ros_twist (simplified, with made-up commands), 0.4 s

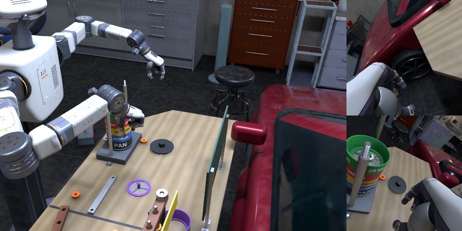R 477 -132 198, -6 3 -100, 46 89 0, 21, tips 16 22 125, 16 72 126, 7 43 74, -10 41 66, -21 39 59. L 475 445 146, 0 0 -100, -100 -4 0, 22, tips 15 -21 125, 15 -73 126, 6 -44 74, -10 -40 66, -21 -39 60. Base. Camera 766 -1144 917, -10 84 -53, 99 14 3

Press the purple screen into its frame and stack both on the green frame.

right_twist: {linear: {x: 0.079, y: -0.140, z: -0.180}, angular: {x: -0.03, y: -0.08, z: -0.72}}
right_gripper: {position: 0.021}
right_thumb: {thumb_x: 0.000, thumb_y: 0.000, thumb_z: 0.000}
right_index: {index_x: 0.000, index_y: 0.000, index_z: 0.000}
right_middle: {middle_x: 0.000, middle_y: 0.000, middle_z: 0.000}
right_ring: {ring_x: 0.000, ring_y: 0.000, ring_z: 0.000}
right_little: {little_x: 0.000, little_y: 0.000, little_z: 0.000}
left_twist: {linear: {x: 0.000, y: 0.000, z: 0.000}, angular: {x: 0.00, y: 0.00, z: 0.00}}
left_gripper: {position: 0.021}
left_thumb: {thumb_x: 0.000, thumb_y: 0.000, thumb_z: 0.000}
left_index: {index_x: 0.000, index_y: 0.000, index_z: 0.000}
left_middle: {middle_x: 0.000, middle_y: 0.000, middle_z: 0.000}
left_ring: {ring_x: 0.000, ring_y: 0.000, ring_z: 0.000}
left_little: {little_x: 0.000, little_y: 0.000, little_z: 0.000}
cmd_vel: {linear: {x: 0.000, y: 0.000}, angular: {z: 0.000}}
